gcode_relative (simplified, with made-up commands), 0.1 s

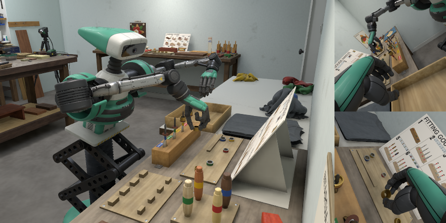R 538 -87 126, 1 0 -100, 83 56 1, 16, tips 15 30 124, 24 64 125, 6 60 125, -10 41 61, -22 40 55. L 427 291 149, 3 -34 -94, -8 94 -34, 34, tips 15 -22 125, 21 -71 125, 4 -71 126, -12 -72 122, -27 -74 109. Base. Camera 901 -1038 524, -43 84 -32, 89 45 0

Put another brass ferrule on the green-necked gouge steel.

T1 G91 G1 X-17.3 Y-0.6 Z16.4 A0.2 B0.1 C1.2 S1.1
T1 M100 (little) 0.2 -0.1 -1.2
T2 G91 G1 X0.0 Y0.0 Z0.0 A0.0 B0.0 C0.0 S34.2
